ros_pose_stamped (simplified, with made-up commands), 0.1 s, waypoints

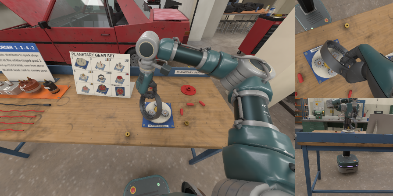R 458 -103 1048, 20 -54 -82, -29 77 -57, 1, tips 15 43 122, 24 58 126, 7 59 126, -10 43 56, -22 42 51. Base. Head -9 48. Camera 133 -16 1390, 66 -11 -74, -16 -99 0
pose: {position: {x: 0.4579, y: -0.1031, z: 1.0479}, orientation: {x: -0.170, y: 0.939, z: -0.295, w: 0.055}}
gripper: {position: 0.0005}
thumb: {thumb_x: 0.0149, thumb_y: 0.0427, thumb_z: 0.1224}
index: {index_x: 0.0238, index_y: 0.0579, index_z: 0.1258}
middle: {middle_x: 0.0065, middle_y: 0.0585, middle_z: 0.1255}
ring: {ring_x: -0.0104, ring_y: 0.0432, ring_z: 0.0562}
little: {little_x: -0.0221, little_y: 0.0421, little_z: 0.0511}
base: {forward: 0.0000, left: 0.0000, turn_left: 0.000}
head: {pan: -0.165, tilt: 0.837}

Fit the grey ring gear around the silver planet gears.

pose: {position: {x: 0.4593, y: -0.1002, z: 1.0417}, orientation: {x: -0.179, y: 0.937, z: -0.293, w: 0.056}}
gripper: {position: 0.0000}
thumb: {thumb_x: 0.0210, thumb_y: 0.0716, thumb_z: 0.1069}
index: {index_x: 0.0191, index_y: 0.0343, index_z: 0.1144}
middle: {middle_x: 0.0046, middle_y: 0.0362, middle_z: 0.1112}
ring: {ring_x: -0.0107, ring_y: 0.0426, ring_z: 0.0557}
little: {little_x: -0.0215, little_y: 0.0413, little_z: 0.0507}
